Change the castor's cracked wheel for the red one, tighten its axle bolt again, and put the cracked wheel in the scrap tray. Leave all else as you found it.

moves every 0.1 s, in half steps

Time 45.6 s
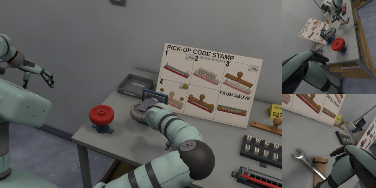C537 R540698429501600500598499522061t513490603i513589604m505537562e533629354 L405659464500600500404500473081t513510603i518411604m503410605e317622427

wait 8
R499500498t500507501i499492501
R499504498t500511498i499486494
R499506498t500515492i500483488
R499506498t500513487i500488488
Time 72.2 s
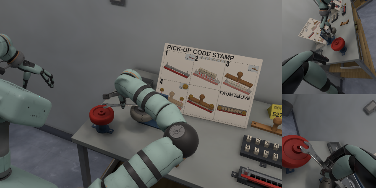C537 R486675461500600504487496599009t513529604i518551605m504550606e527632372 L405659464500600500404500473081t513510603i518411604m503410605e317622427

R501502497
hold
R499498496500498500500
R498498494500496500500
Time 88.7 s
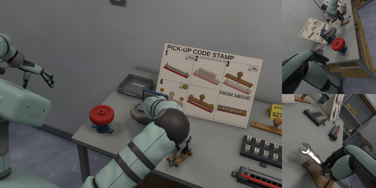C537 R542700426508600499586493449009t513528604i517550605m503550605e520621373 L405659464500600500404500473081t513510603i518411604m503410605e317622427

R499526496e496512519
R499520496e498512516
R501510497
hold
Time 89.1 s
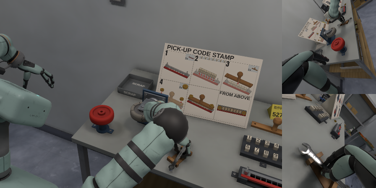C537 R542704426508600499586493450009t513528604i517550605m503550605e519622375 L405659464500600500404500473081t513510603i518411604m503410605e317622427

hold
Rt501507498i500495499m500497499
Rt500502500i500498500m500499500
Rt500499500i500501500m500501500
Rt500499500m500501500
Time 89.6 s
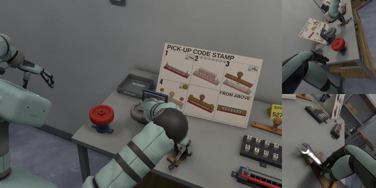C537 R542704426508600500586493450011t513527605i517551606m503550606e519622375 L405658464500600500404500473081t513510603i518411604m503410605e317622427

Rt500499500i500502500m500502500
Rt500498500i500503500m500503500
Rt500495500i500506500m500506500
Rt500495500m500506500
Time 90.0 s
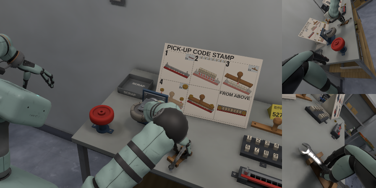C537 R542704426508600500586493450020t513523605i517556606m503555606e519622375 L405659464500600500404500473081t513510603i518411604m503410605e317622427

hold
hold
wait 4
R499494498
R499480498
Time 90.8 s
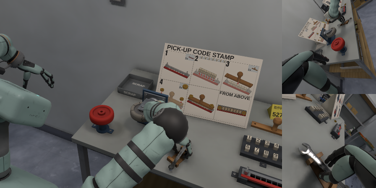C537 R542704426508600500586493450024t512521605i517558606m503558606e519622375 L405659464500600500404500473081t513510603i518411604m503410605e317622427

R497462499
R490440507498496501500e497486488
R481418515499490503500e499486484
R474402525499486506500
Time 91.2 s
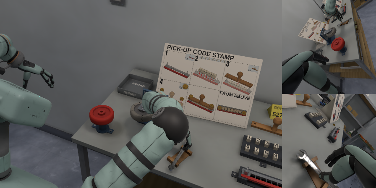C537 R540692428507600500588494453024t512521605i517558606m503558606e519618371 L405659464500600500404500473081t513510603i518411604m503410605e317622427

R468392531500484507500
R465396531500484507500
R469406529499484506500
R477430520501488504500
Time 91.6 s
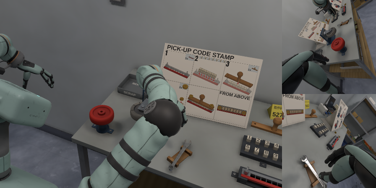C537 R533670435502600500593498464024t512521605i517558606m503558606e513611370 L405658464500600500404500473081t513510603i518411604m503410605e317622427

R486456512499494503500e496500508
R495478503500496500500
hold
hold
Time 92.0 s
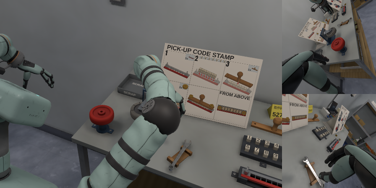C537 R531664437501600500595499468024t512521605i517558606m503558606e513610370 L405659464500600500404500473081t513510603i518411604m503410605e317622427

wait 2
Rt500496501i500505501m501497498
Rt500487501i499515501m501486488
Rt500477500i497524500m501480474
Rt501474498i496525497m501483467
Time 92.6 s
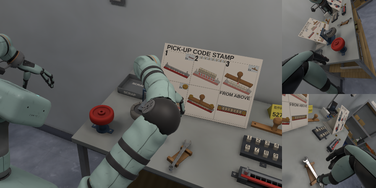C537 R531664437501600500595499468037t512509606i516573607m504544592e513610370 L405659464500600500404500473081t513510603i518411604m503410605e317622427

Rt500480497m501494474
Rm501500484
Rt500496499m501500492
Rm500499496
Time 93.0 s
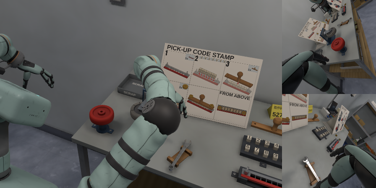C537 R531664437501600500595499468061t513490603i513589604m505538564e513610370 L405659464500600500404500473081t513510603i518411604m503410605e317622427

hold
hold
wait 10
R490498510t500501500i499497501
R475498524501500502500t500506501i499488501
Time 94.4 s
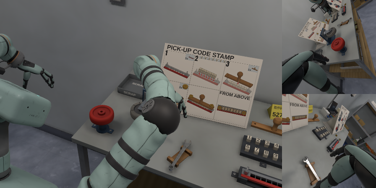C537 R530664438501600500595499468060t513490603i513588604m505537563e512610371 L405658464500600500404500473081t513510603i518411604m503410605e317622427

R456496542t500511501i500483501
R440498558t500515501i500486501
R427506571t500513500i500488500
R424514576t500512500i500488500
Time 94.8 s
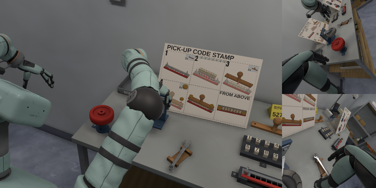C537 R518665451500600500595500468036t513505605i513570606m505537563e501612384 L405659464500600500404500473081t513510603i518411604m503410605e317622427

R431520566t500512500i500489500
R446526551t500511500i500490500
R469526529t500510500i500495500
R490526510t500503500
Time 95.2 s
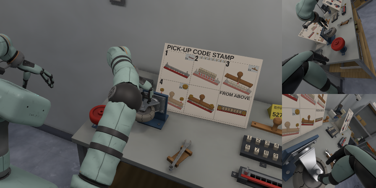C537 R506671463500600499595500468017t513518605i513557606m505536562e491618396 L405659464500600500404500473081t513510603i518411604m503410605e317622427

R499514498501500502500t500508498i501488497m500500499
Rt500501500i500498500m501500500
Rt500503499i500497499m501500500
Rt501515496i502488496m500500498
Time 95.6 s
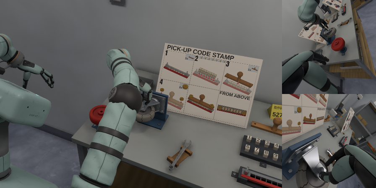C537 R505673463499600500595500468010t513522604i513553605m506536562e491619396 L405659464500600500404500473081t513510603i518411604m503410605e317622426

R501498497t500500501i500503501m499500500
Rt500503500i500499500
R502498496t499494502i498509502
Ri499505501
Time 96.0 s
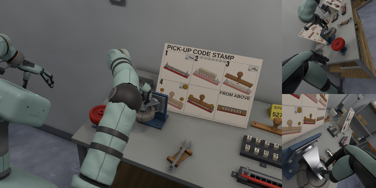C537 R505673463499600500595500468004t513526604i513550604m505536562e491619396 L405659464500600500404500473081t513510603i518411604m503410605e317622427

R502498496
hold
hold
hold
R499510496
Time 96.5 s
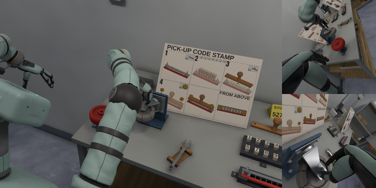C537 R505673463499600500595500468010t512523605i513555605m505536562e491619396 L405659464500600500404500473081t513510603i518411604m503410605e317622427

R501520494502500499500
R501514494
hold
hold
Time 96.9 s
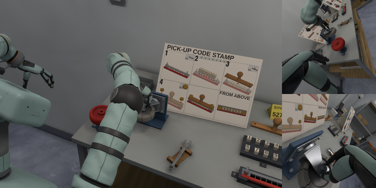C537 R505677463500600500595500468010t512523605i513555605m505536562e492620396 L405659464500600500404500473081t513510603i518411604m503410605e317622427

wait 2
Rt500504500i500497500
Rt500506500i500495500
Ri500495500
Rt500503499i500497499
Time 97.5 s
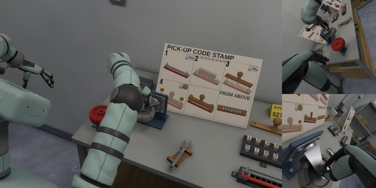C537 R505677463500600500595500468004t513527605i513551606m505536562e492620396 L405659464500600500404500473081t513510603i518411604m503410605e317622427

Rt501506498i501495498m500500499
Rt501509497i501491497m500500497
R501498497500492500500i501492497
R501498497500458500500t501509497m500500497
R502500496500422500500m500500497
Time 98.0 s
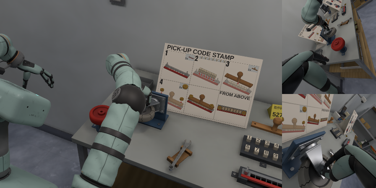C537 R505677463500600500598500481002t513529604i513550605m505537559e495619394 L405659464500600499404500473081t513510603i518411604m503410605e317622427

R502498496500406500500
R502498496501404502500m500500497
R502500496501404502500
R501498497501404502500
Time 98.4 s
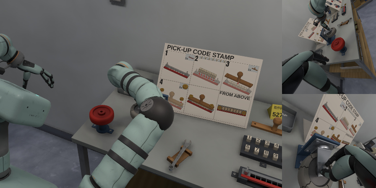C537 R505677463500600500586500551002t514529604i513550605m505537556e513621381 L405658464500600500404500473081t513510603i518411604m503410605e317622427

R501498497500404500500t499508498i501491498m500500498
R501498497500404500500
R501500497499402503500
R502500496499402503500i502491497m500501498
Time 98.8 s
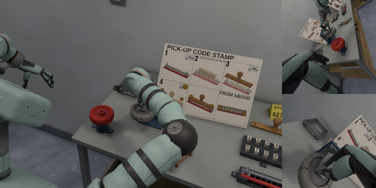C537 R505677463501600499529500596002t513530604i513550606m505537554e527631371 L405658464500600500404500473081t513510603i518411604m503410605e317622427

R503500498499404503500
R502500499499404503500
R501500497501404502500
R501500497501402502500
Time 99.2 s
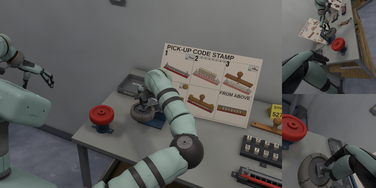C537 R505676463501600500458501591002t513530604i514550605m505538552e531642371 L405659464500600500404500473081t513510603i518411604m503410605e317622427

R501500497499402503500
R499500498498402501500e459540579
R499500498498402501500t500505498e439546595
R501502497498410501500t500502499i500493497m500500501e420538600
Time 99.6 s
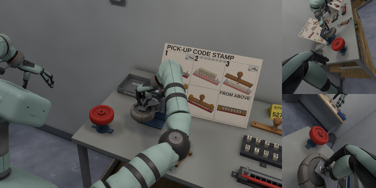C537 R505675463500600501407500538000t513534603i514547604m505538552e524651386 L405659464500600500404500473081t513510603i518411604m503410605e317622427

R501508497498444501500t501502500i500496499m500500502
R499508496497480499500t501503499i501495498
Rt500504499i501494498
Rm500500499
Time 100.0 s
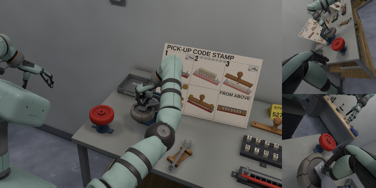C537 R505675463500600501401500514000t513534603i514547604m505538554e516652394 L405659464500600500404500473081t513510603i518411604m503410605e317622427

hold
R502508496498502501500t501501500i501498499m500500501
R502506496498512501500t500494501i499504501m500499505e508520497
R502506496497550499500t500490501i499508501m500499507
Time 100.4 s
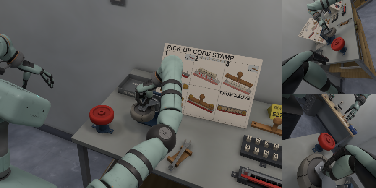C537 R505676463500600500403500523000t512533603i514548604m505537556e517653394 L405659464500600499404500473081t513510603i518411604m503410605e317622427

R502506496497588499500t500489502i498509502m500500504
R501504494500604500500t501488503i499508501m500500502
R498498494501606502500i500503500m500500502
R497498495501608502500t500499500i500500499m500500502
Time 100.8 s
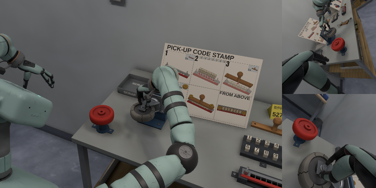C537 R506676463501600499446502584012t513522605i513556605m505537561e531655378 L405658464500600500404500473081t513510603i518411604m503410605e317622427

R498498497501608502500i500499500m500500502e517478464
R496500498502606503500
R497500499501606502500m500500501
R499498498500606500500
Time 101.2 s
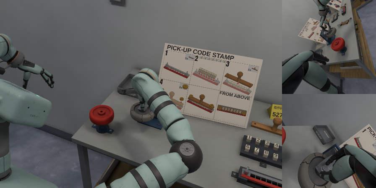C537 R506677463499600499525501597011t513523605i513556606m505537562e532648373 L405658464500600500404500473081t513510603i518411604m503410605e317622427

R499496498502606499500
R499496498502608499500
R499498498499608498500
R499498498497606499500e422440563 Le504498502
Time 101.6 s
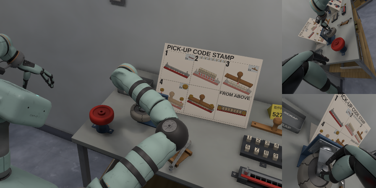C537 R505677463499600501587501549011t513523605i513555605m505537562e523637382 L405658464500600500404500473081t513510603i518411604m503410605e317622427

R498496497499606498500
R499496496498608497500
R499498496497600499500e395468562
R499496498499562498500
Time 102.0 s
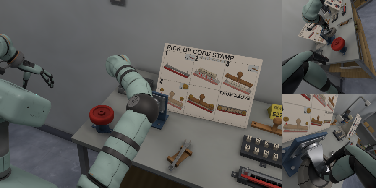C537 R505677463500600500597501476011t512523604i513555606m505537562e502626394 L405659464500600500404500473081t513510603i518411604m503410605e317622427

hold
R501496494500502500500
hold
R501498497500500500500t500503500i500497500
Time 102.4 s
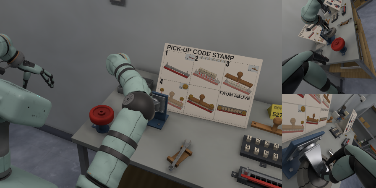C537 R506676463500600500596500473010t512523604i513555606m505537562e499625396 L405658464500600500404500473081t513510603i518411604m503410605e317622427

R499498498t500505500i500494500
Rt500505500
Rt500505500i500495500
Rt501503499i501496499
Rt501506498i502492497m500500498
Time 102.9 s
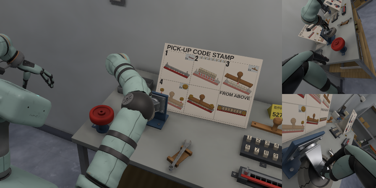C537 R505677463500600500596500473004t513527605i513550606m505537562e499625396 L405659464500600500404500473081t513510603i518411604m503410605e317622427

Rt501510496i502489495m500500497
Ri501490496
R501498497500492500500t500511497i501490497m500500497
R501498497500456500500
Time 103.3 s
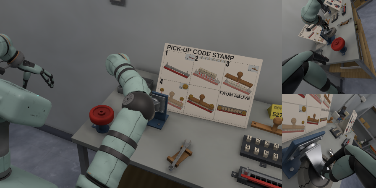C537 R505677463500600500597500475003t513528604i513549605m505537559e500625396 L405659464500600500404500473081t513510603i518411604m503410605e317622427

R501498497501414502500t501511497m500500497
R502498496501396502500
R502498496501394502500
R501500497500394500500t500510497i502489496m500500498
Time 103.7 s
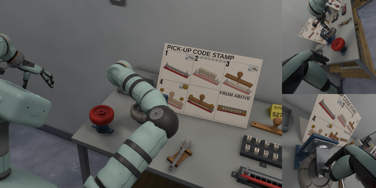C537 R505677463500600500589500545002t513528604i513550606m505537556e518631384 L405658464500600500404500473081t513510603i518411604m503410605e317622427

R501498497500392500500
R501498497501392502500
R499500496501392502500m500500498
R501498494501392502500
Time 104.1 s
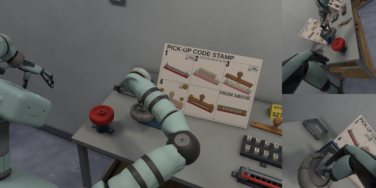C537 R505677463501600500528500596002t513529604i513550605m505537554e531643373 L405659464500600500404500473081t513510603i518411604m503410605e317622427

R501498497499392503500
R501500497499394503500
R501500497499394503500
R501500497499392503500
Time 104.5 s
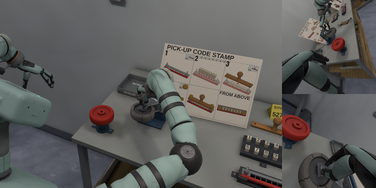C537 R505677463501600499449501586002t513529604i513550606m506537553e532652375 L405658464500600500404500473081t513510603i518411604m503410605e317622427

R501500497499392503500
R501498497500392500500
R501498497500400500500e414502597
R499500498500438500500t500507498m500501499
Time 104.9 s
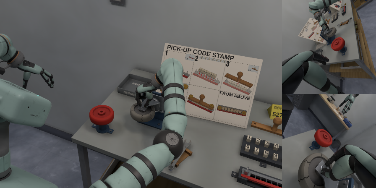C537 R506676463500600500403500524001t513531604i513551606m506537553e520655392 L405659464500600500404500473081t513510603i518411604m503410605e317622427

R498502497500478500500i502486495
hold
R499502496497500499500
hold
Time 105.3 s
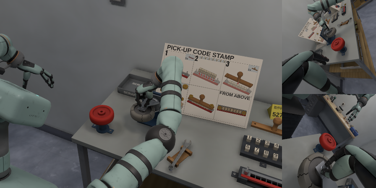C537 R505676463500600500401500514002t513530604i513550606m506538552e517654394 L405658464500600500404500473081t513510603i518411604m503410605e317622427

hold
R501500497500502500500t500506498i501491497
R501500497500512500500t500502499i500497499
R501500494497546499500t500499500i500501500
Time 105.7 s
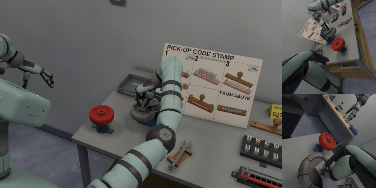C537 R505676463500600500402500518003t513529604i513551606m506538552e518655393 L405659464500600500404500473081t513510603i518411604m503410605e317622427

R501500494498580501500t500499500i500501500
R502498496501596502500t500498500i500502500
R499496496501598502500t500497500i500502500
R498496497501598502500t500497500i500502499
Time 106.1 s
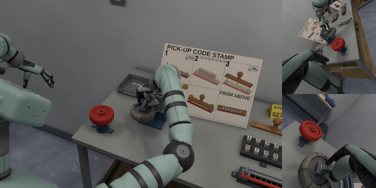C537 R506676463501600499434501575007t513527604i513554606m506538552e530657379 L405658464500600500404500473081t513510603i518411604m503410605e317622427

R498498497501598502500
R496498498501598502500m500500501
R497498499501596502500t500499500m500499504
R499498498501596502500t500498500m500498506
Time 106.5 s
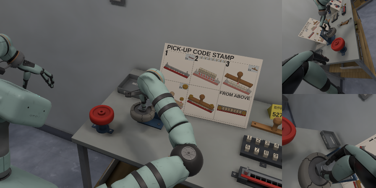C537 R506677463500600499502501600009t513525604i513555605m506538554e533650373 L405658464500600500404500473081t513510603i518411604m503410605e317622427

R499496498500596500500m500499506
R499496498500596500500
R499496498500598500500m500501503
R499496498499598498500m500500502
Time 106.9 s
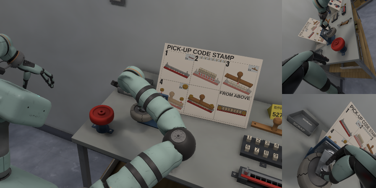C537 R506677463499600500569501573010t512523604i513556605m506537560e526641379 L405659464500600500404500473081t513510603i518411604m503410605e317622427

R498496497499598498500m500500502
R498498497499598498500
R498496497499598498500m500500501
R498498497497596499500e400460559
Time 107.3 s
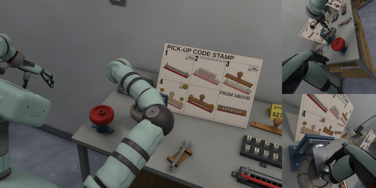C537 R506677463499600501600501506010t512523604i513556605m506537562e511630391 L405659464500600500404500473081t513510603i518411604m503410605e317622427

R498496497497590499500e393468553
R499494498501556497500
R499492498501518497500
R501496494500502500500
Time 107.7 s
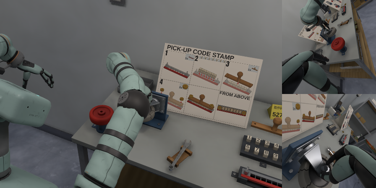C537 R505677463500600500593500464010t512523604i513556605m506536562e496625397 L405659465500600499404500473081t513510603i518411604m503410605e317622427

hold
R501498497t501501500i500499500
R499498498t500504500i500497500
hold
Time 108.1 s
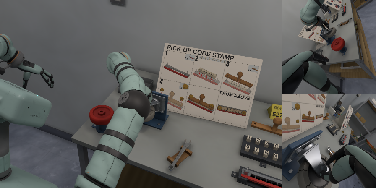C537 R505677463500600500593500464009t513524604i513555605m506536562e496625397 L405659464500600500404500473081t513510603i518411604m503410605e317622427

Ri500497500
Rt500503500i500497500
Ri500496500
Rt500499500i500498500
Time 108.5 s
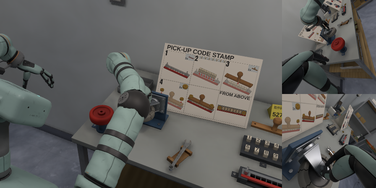C537 R505677463500600500593500464004t513527604i513551605m506536562e496625397 L405659464500600500404500473081t513510603i518411604m503410605e317622427

Rt500503499i500498499
Rt501507498i501494498m500500498
Rt501510497i501492497m500500497
R501498497500494500500
R501498497500460500500t501509497i501492497m500500497
R502500496500422500500
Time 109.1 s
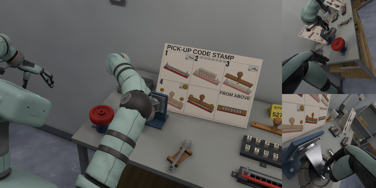C537 R505677463500600500597500477002t513529604i513550605m506537559e500625395 L405659464500600499404500473081t513510603i518411604m503410605e317622427

R502498496501404502500m500500497
R502498496501402502500
R501498497500402500500
R501498497500402500500m500500498
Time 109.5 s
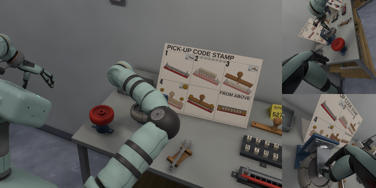C537 R505677463500600500588500548002t514529604i513550604m506537556e518631384 L405658464500600500404500473081t513510603i518411604m503410605e317622427

R501498497499402503500
R501498497499402503500
R501498497501402502500t499508498m500501498
R501498497501402502500
